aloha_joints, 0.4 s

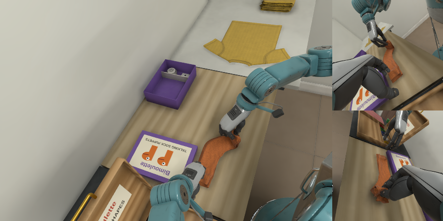R joints 72 12 -73 106 58 -76 13, 415 73 844, -3 -10 -99, 29 95 -11, 0, tips 16 37 125, 22 50 126, 4 50 125. L joints 10 102 -22 133 104 -31 -33, 362 293 858, 0 0 -100, -49 87 0, 53, tips 15 -13 124, 21 -81 125, 4 -81 125. Torso joints 226. Base. Camera 169 425 1544, 56 -28 -78, -61 -78 -16
[0.178, 1.775, -0.384, 2.316, 1.819, -0.547, -0.583, 0.55, 0.015, -0.013, 0.124, 0.021, -0.081, 0.125, 0.004, -0.081, 0.125, 1.264, 0.217, -1.281, 1.849, 1.006, -1.322, 0.220, 0.00, 0.016, 0.037, 0.125, 0.022, 0.050, 0.126, 0.004, 0.050, 0.125, 0.226, 0.000, 0.000, 0.000]

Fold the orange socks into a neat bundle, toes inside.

[0.178, 1.774, -0.383, 2.316, 1.818, -0.548, -0.582, 0.56, 0.015, -0.013, 0.124, 0.021, -0.081, 0.125, 0.005, -0.080, 0.125, 1.319, 0.006, -1.346, 1.510, 1.104, -1.335, -0.024, 0.00, 0.020, 0.077, 0.104, 0.018, 0.024, 0.112, 0.005, 0.039, 0.118, 0.226, 0.000, 0.000, 0.000]
